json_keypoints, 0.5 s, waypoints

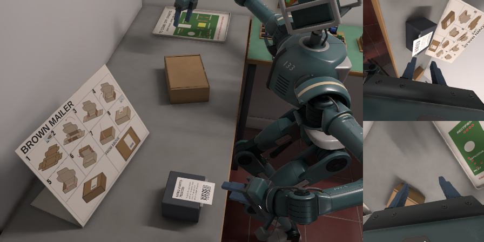R 473 -396 164, 21 1 -98, -63 -76 -14, 76. L 378 514 151, 65 -58 -49, 53 -12 84, 36. Base. Camera 539 1082 946, -3 -73 -69, -100 4 1
{"right": {"points": [448.3, -396.2, 281.7, 503.6, -358.9, 171.0, 442.6, -432.1, 157.7]}, "left": {"points": [300.3, 583.8, 210.3, 392.5, 510.3, 174.8, 363.0, 517.2, 127.8]}, "base": [0.0, 0.0, 0.000]}

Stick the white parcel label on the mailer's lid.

{"right": {"points": [447.9, -396.1, 282.0, 503.2, -358.9, 171.2, 442.3, -432.1, 157.9]}, "left": {"points": [319.1, 558.8, 156.0, 408.1, 486.1, 115.2, 384.8, 491.6, 78.3]}, "base": [0.1, 0.1, 0.001]}
